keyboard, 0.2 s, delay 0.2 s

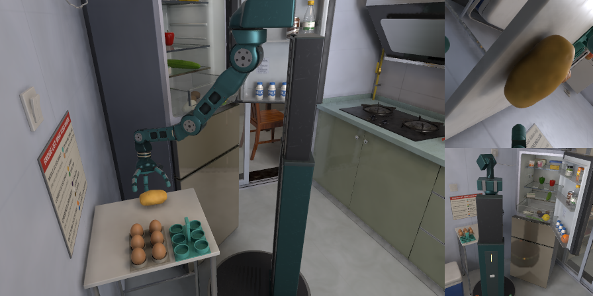R -324 676 1032, 28 61 -74, 37 -78 -50, 143, tips 0 -80 152, 69 40 153, -69 40 152. Base. Camera 1529, -1 42 91, 100 2 0

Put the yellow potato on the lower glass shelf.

> d3 f10 s9 x1
